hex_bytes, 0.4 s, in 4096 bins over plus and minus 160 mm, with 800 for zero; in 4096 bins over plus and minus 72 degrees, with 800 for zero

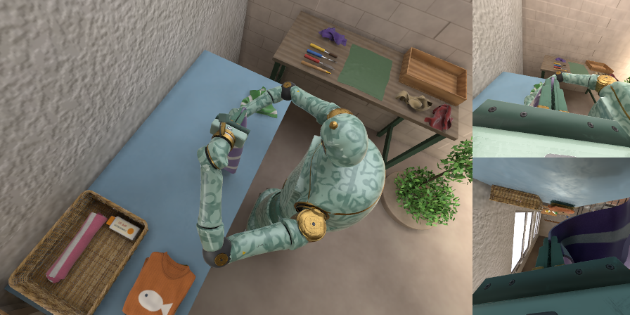R 29 1002 514, -45 14 -88, 84 42 -36, 3. L 92 616 457, 42 18 89, 90 4 -43, 3. Base. Camera 1148, 11 90 43, 99 -12 0

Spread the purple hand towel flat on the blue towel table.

71F5988AC83A878723FF072E8807697F07F086BFFF800800800
